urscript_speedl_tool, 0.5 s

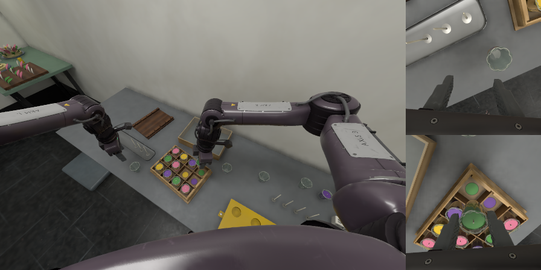R -7 587 309, -14 99 -2, 13 0 -99, 40. L -380 599 359, 1 100 0, 45 0 -89, 58. Base. Head -9 52. Camera 1568, 0 79 62, 100 0 0

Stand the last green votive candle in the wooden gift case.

speedl(in_tool([-0.003, -0.001, 0.024, 0.00, 0.00, 0.00]), a=5) # right
rq_move(175) # right
speedl(in_tool([0.001, 0.001, -0.001, 0.00, 0.00, 0.00]), a=5) # left
rq_move(121) # left
set_base([0.000, 0.000, 0.000])
set_head([0.00, 0.00])
